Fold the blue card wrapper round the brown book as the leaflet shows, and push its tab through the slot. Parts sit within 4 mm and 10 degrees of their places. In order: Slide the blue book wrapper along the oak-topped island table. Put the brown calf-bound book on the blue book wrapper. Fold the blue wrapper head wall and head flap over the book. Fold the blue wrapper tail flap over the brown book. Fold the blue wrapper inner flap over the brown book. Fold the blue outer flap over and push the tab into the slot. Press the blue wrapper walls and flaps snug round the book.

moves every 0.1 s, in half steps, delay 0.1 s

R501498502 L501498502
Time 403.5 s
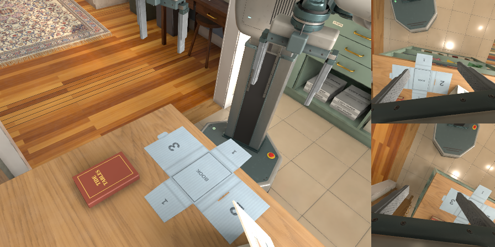C546 R488602432500600500584500446128e436546497 L566601377500600500584500446128e644553351

B504500500
B514500501
B526500503
B536500504
B542500504
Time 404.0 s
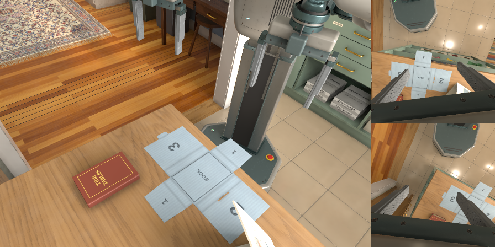C546 R485602426500600500585500447128e433546493 L563600372500600500585500447128e642553347

B542500504
B536500503
L508494509 B524500502
hold
hold
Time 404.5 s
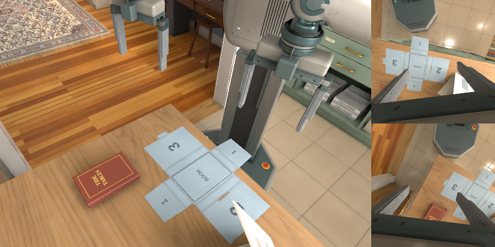C546 R476603409500600501585500448128e423546475 L554601355500600501585500448128e634553332

hold
hold
hold
hold
hold
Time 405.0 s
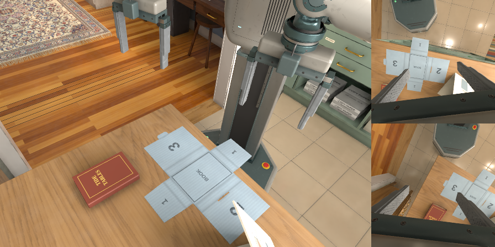C546 R477602410500600500585500448128e423546475 L555601357500600500585500448128e634553332

hold
hold
hold
hold
hold
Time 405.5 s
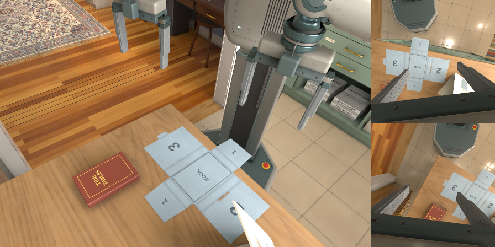C546 R477602410500600500585500448128e423546475 L555601357500600500585500448128e634553332

R495512484500504500500 L497512506500504500500
R488524468500508500500 L495528515500508500500
R480544442500512500500 L490548522500512500500
R473560423500514500500 L486566527500514500500
R466574406500516500500 L480578530500514500500
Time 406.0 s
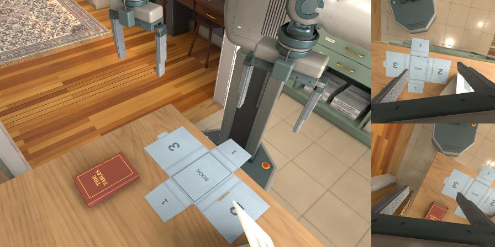C546 R475606405500600500583500444128e423548472 L554605358500600500583500445128e633555331

R462582399498516501500e516542435 L480586533500514500500
R462584395498516501500 L479588535500514500500
R461586393497514502500 L480590537501514502500
R461588393498514501500 L480590537501514502500e468556498
R461590393498514501500e520536447 L479592535501514502500e469554499
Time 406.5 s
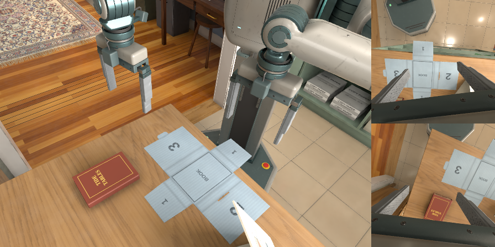C546 R468622385501600501577500436128e426556461 L550622364500600500578500437128e627564330

R461590393498516501500e534550423 L481594534498514501500
R461592393498516504500 L481594534498514501500
R462592395498516504500 L481592534498514501500
R464594398498514504500 L481592532501514502500
R468590410497514502500 L486586527501514502500
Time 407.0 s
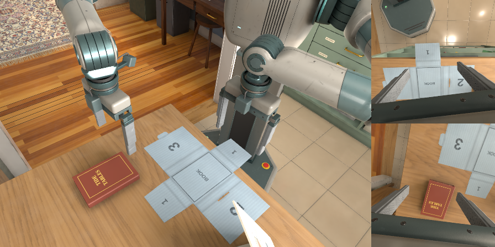C546 R460639365501600501570500429128e432565446 L546640370500600500572500430128e621575331

R472582424497514502500 L488576523501514502500
R478568443498516501500 L491560517500514500500
R485554462498514501500 L495546512500512500500
R492536479498512501500 L498528508
L500516504
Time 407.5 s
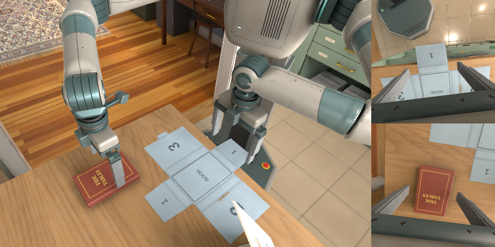C546 R455654352501600501563501422128e439574435 L544653374500600500565500424128e617584332

hold
L501500502498502501500
hold
hold
hold
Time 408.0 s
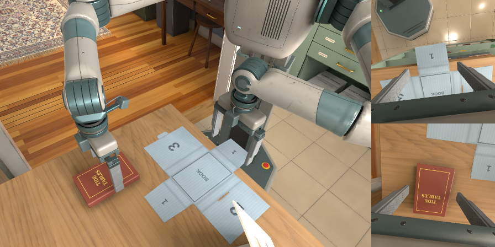C546 R455655351500600500561500421128e440576435 L544654374500600500564500423128e617586332

hold
R502496503
L502496503
R502494503
hold
L501498502
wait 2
R496514498498498501500 L501536502500500500488
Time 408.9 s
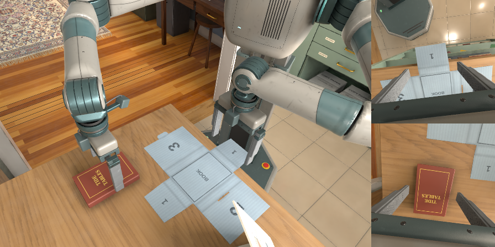C546 R455655351500600500561500421128e440575435 L544654374500600500564500423128e617586332

R490528494 L502570503
R490542494 L503578505
R493548495 L502560503
R499542498 L501532502
R500532500 L501514502501500502500
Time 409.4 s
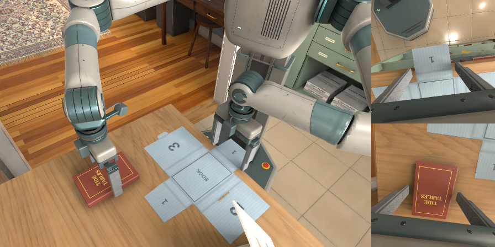C546 R453661350500600500562500422128e440578434 L544665374500600500564500423116e617592333

R501520502
hold
hold
hold
hold
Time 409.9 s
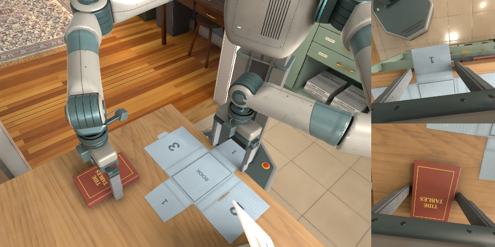C546 R453665350500600500562500422128e441581434 L544665374500600500564500423116e618593333

hold
R501498502500500500460 L501502502500500500460
R501498502500500500460 L501502502500500500460
R501498502500500500460 L501502502500500500460
R501498502500500500490 L501502502503500501490
R501496502500500500490 L504498502500500500490
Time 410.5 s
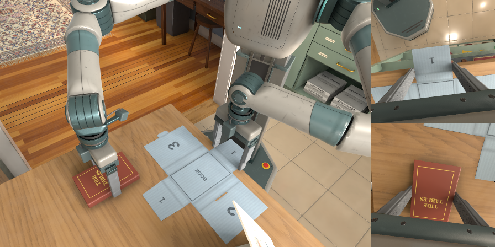C546 R453665350500600500562500422105e441581434 L544665374500600500564500423102e617593333

R501492502500500500490 L504490502500500500490
R512474512500494500500 L494484510500494500500
R531444526500482500500 L478480522500486500500
R553432543500470500500 L456484544500478500500
R568446557502462499500 L433488564500472500500
R563470556502466499500 L420494577500470500500
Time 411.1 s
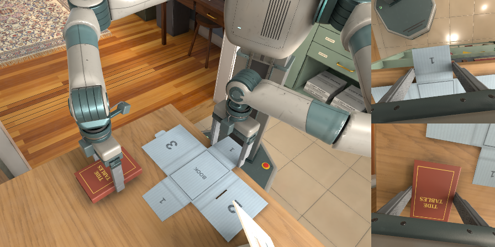C546 R456660353499600499567500426105e439578436 L541663377500600500568500426102e614592333

R544488539 L416500579500470500500
R524496521502488499500 L423504570501470502500
L439506559501470502500
L459506540501474502500
L477510525
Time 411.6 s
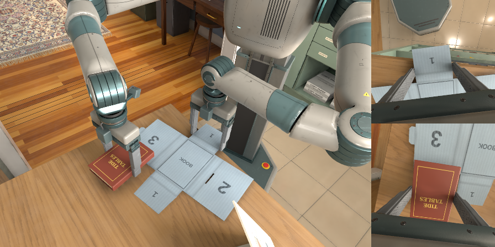C546 R464656359500600500578500437105e436576439 L527664390501600500581500441102e594596339

L491510512
R503496501
hold
hold
hold
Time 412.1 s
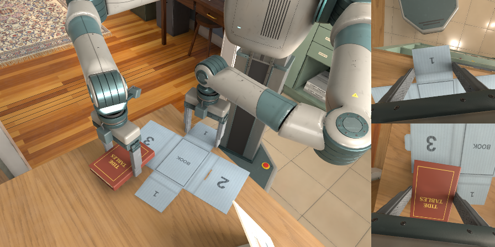C546 R464656359500600500578500437105e437576439 L524665393500600501585500447102e590598341

L501498502500498500500
hold
L501494502500498500526
L504488502
L506476499498498501500
L513460495498492501500
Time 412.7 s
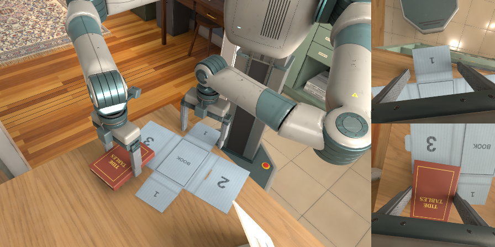C546 R464656359500600500578500437105e437576439 L524664393500600501586500448128e590598341

R514496504500498500500 L527446482500488500500
R533496509500496500500 L547434466500484500500
R561498513500494500500 L568430449500482500500
R587500519500492500500 L586432436500480500500
R611500523500492500500e521498472 L595436428500480500500
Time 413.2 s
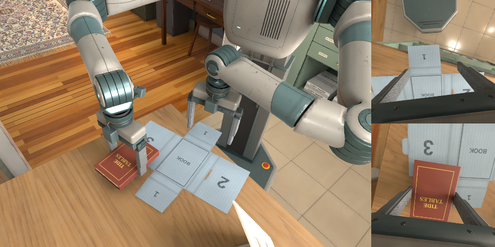C546 R469657360500600500579500439105e437576439 L530654388500600500590500456128e596592337

R625502527500492500500 L602442424500482500500e626450470
R633504529500492500500 L602446422499482498500
R634508531500492500500 L604448421499482498500
R628510529499492498500 L600454425501480497500
R616512527499492498500 L592460432502480499500
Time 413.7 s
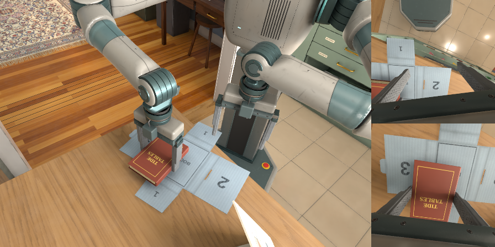C546 R492658365499600500582500443105e441576433 L549643373499600500594501467128e620583331

R596516522499492498500 L578468443502482499500
R574518519502492499500 L562476455499482498500
R548518514500492500500 L543482470499484498500
R526510508 L523490484
L510494494
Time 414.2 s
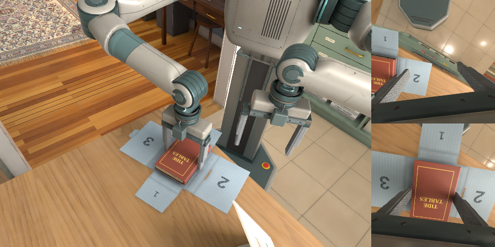C546 R509662368500600500585500447105e447579426 L562638362500600501598501479128e640579331

hold
hold
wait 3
L499498505
hold
hold
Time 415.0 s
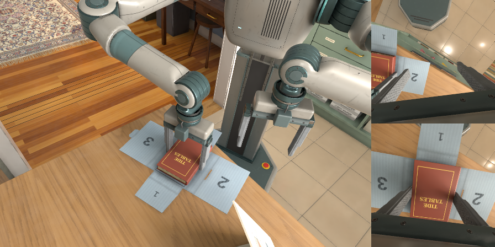C546 R509662368500600500585500448105e448579426 L563638362500600501598500480128e642579332

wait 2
R493504504500502500500
R489508504502504499500
R489512504
R493510504500504500500
hold
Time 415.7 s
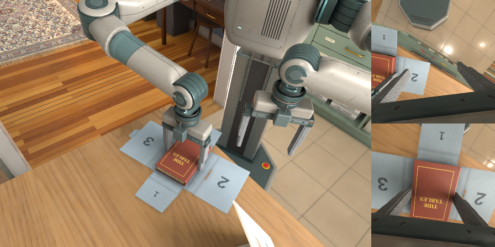C546 R508663369500600500585500447105e447580426 L563638362500600501598500480128e641579332

hold
hold
R499498503500500500500
hold
hold
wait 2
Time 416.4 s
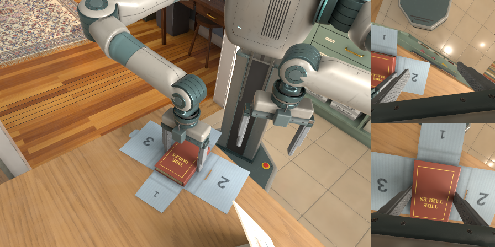C546 R508665369500600500584500446105e447581426 L563638362500600501598500480128e641579332

hold
hold
hold
R499500503500500500514
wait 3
R499494503
R499484503
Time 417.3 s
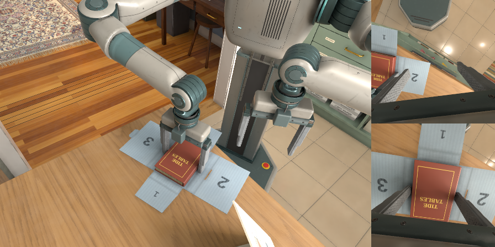C546 R508665369500600500584500446119e447581426 L563638362500600501598500480128e641579332

R499470503 L504502511500492500500
R499454503 L513510527500476500500
R496448500500514500500 L519520552500460500500
R484450493500538500500 L517532576500450500500
R467458482500564500500 L502540594498446501500
